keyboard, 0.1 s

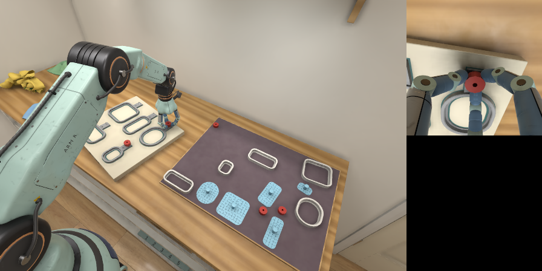R -140 682 723, -1 100 0, 44 1 -90, 21, tips 0 -19 146, 17 9 146, -14 11 146. Base. Camera 1551, 3 72 69, 100 -4 0

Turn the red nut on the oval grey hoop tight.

> e10 x15
